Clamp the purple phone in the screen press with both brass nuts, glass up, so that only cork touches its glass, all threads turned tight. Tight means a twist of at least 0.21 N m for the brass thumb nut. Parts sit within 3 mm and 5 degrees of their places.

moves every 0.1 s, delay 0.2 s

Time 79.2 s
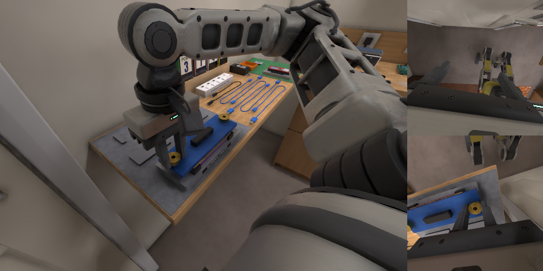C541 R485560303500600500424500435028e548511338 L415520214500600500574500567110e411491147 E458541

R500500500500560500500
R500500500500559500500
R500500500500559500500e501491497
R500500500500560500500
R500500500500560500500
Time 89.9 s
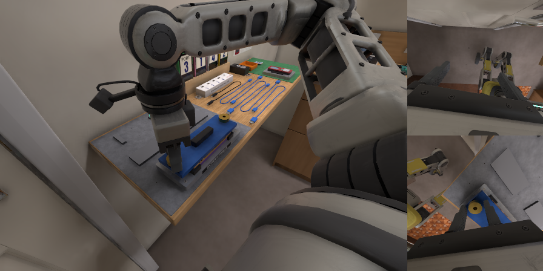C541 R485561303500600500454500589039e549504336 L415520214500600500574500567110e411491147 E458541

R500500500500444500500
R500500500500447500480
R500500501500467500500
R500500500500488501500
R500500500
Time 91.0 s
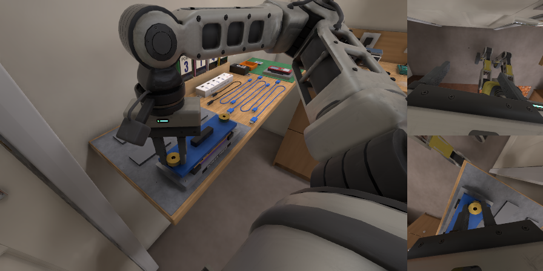C541 R485561303500600500400500495027e548509337 L415520214500600500574500567110e411491147 E458541

R500500500500554500500e501492497
R500500500500555500500
R500500500500555500500
R500500500500555500500e501491497
R500500500500555500500
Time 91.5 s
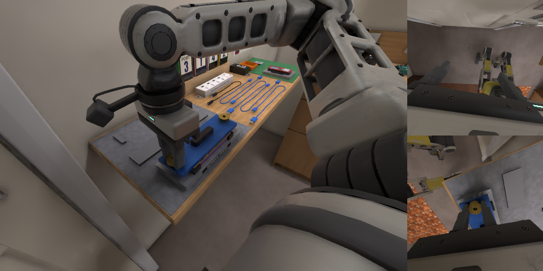C541 R485561303500600500437500578027e549505336 L415520214500600500574500567110e411491147 E458541

R500500500500555500500
R500500500500555500500e501491496
R500500500500555500500
R500500500500555500500
R500500500500555500500e500490495
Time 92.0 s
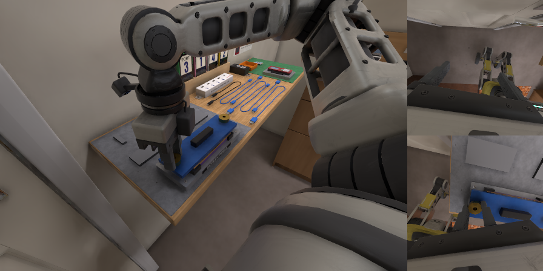C541 R485561303500600500533500594027e550501334 L415520214500600500574500567110e411491146 E458541

R500500500500555500500
R500500499500551500500
R500500499500546500500e500491496
R500500499500544500500
R500500499500544500500
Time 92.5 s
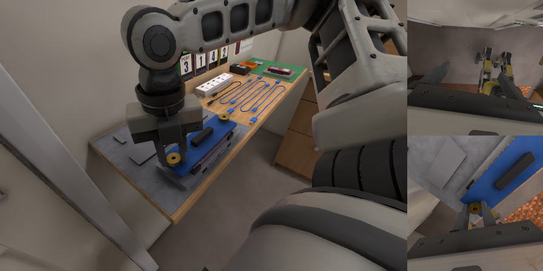C541 R485561303500600500597500523027e550496332 L415520214500600500574500567110e411491147 E458541

R500500499500544500500e500491495
R500500500500542500500
R500500501500527500500
R500500501500511500500
hold
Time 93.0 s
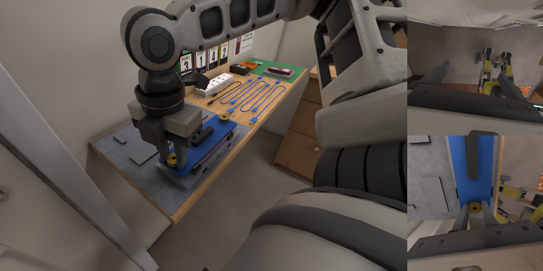C541 R485561303500600500585500447030e550492330 L415520214500600500574500567110e411491147 E458541

hold
R500500500500501500514
hold
hold
hold
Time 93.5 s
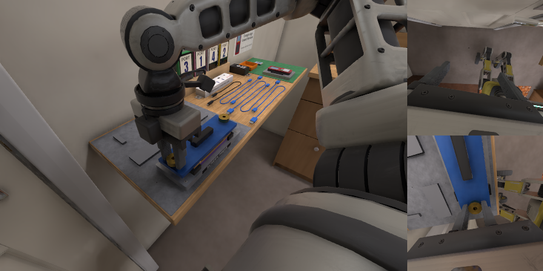C541 R485561303500600500580500440033e550491330 L415520214500600500574500567110e411491147 E458541

R500498501500498500500
R503489504500491500500
R507480509500482500500
R517484521500469500500
R526493533500456500500e539525502
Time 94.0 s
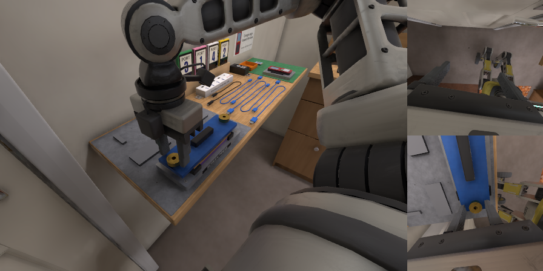C541 R486558304500600500585500447043e551491330 L415520214500600500574500567110e411491147 E458541

R529499537499450500500e540529500
R528500536500448500500e535528498
R528500535501447499500
R528500536501447499500
R529501538500449500500
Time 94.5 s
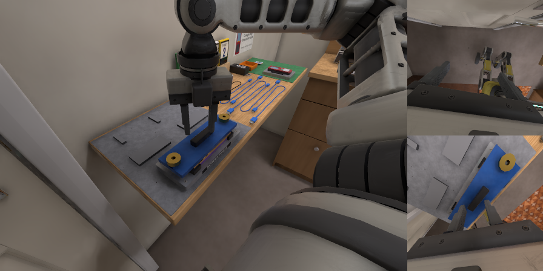C541 R499555321499600500596501527043e570504330 L415520214500600500574500567110e411491147 E458541

R529503538500453500500
R523511529501467499500
R514518517501481499500
R506515508
R502508503500498500476
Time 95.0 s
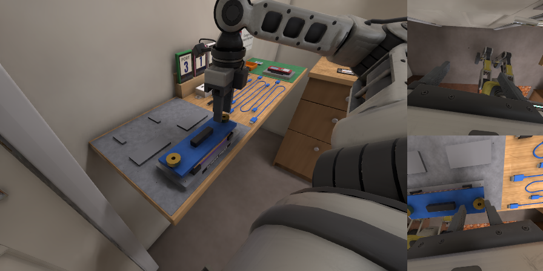C541 R513558339500600500550500587043e582517326 L415520214500600500574500567110e411491146 E458541

hold
hold
R499500500501500500500
hold
hold
